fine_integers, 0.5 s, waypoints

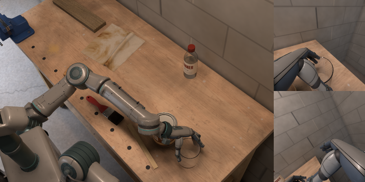R 478 -375 251, 59 75 -30, 80 -58 15, 93, tips 15 -10 122, 21 103 119, 4 105 123, -13 105 119, -28 101 98. L 585 -190 91, 3 -55 -84, -100 -4 -1, 87, tips 16 11 122, 22 -95 122, 3 -87 124, -14 -85 123, -29 -104 97. Camera 264 -585 1253, 20 54 -82, 87 -48 -11
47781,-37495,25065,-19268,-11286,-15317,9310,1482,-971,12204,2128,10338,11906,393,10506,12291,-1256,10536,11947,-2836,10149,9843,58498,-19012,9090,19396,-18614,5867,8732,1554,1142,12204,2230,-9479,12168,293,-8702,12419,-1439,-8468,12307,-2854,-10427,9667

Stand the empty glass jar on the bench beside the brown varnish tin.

47801,-37512,25045,-19267,-11278,-15317,9310,1481,-970,12205,2128,10337,11907,393,10506,12291,-1256,10535,11947,-2836,10149,9843,58547,-18987,9019,19407,-18607,5812,9187,1588,1457,11985,2252,-9833,12073,291,-9043,12413,-1419,-8808,12402,-2854,-10727,9467
